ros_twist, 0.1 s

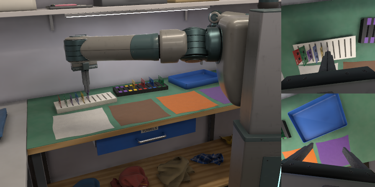R 668 29 160, 0 0 -100, 0 -100 0, 128. L 449 743 79, 0 0 -100, 45 -89 0, 0. Base. Camera -877 389 534, 94 5 -34, 4 -100 -4

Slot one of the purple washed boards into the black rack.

right_twist: {linear: {x: 0.000, y: 0.000, z: 0.000}, angular: {x: 0.00, y: 0.00, z: 0.00}}
right_gripper: {position: 0.128}
left_twist: {linear: {x: 0.031, y: -0.032, z: 0.072}, angular: {x: 0.00, y: 0.00, z: 0.00}}
left_gripper: {position: 0.000}
cmd_vel: {linear: {x: 0.000, y: 0.000}, angular: {z: 0.00}}
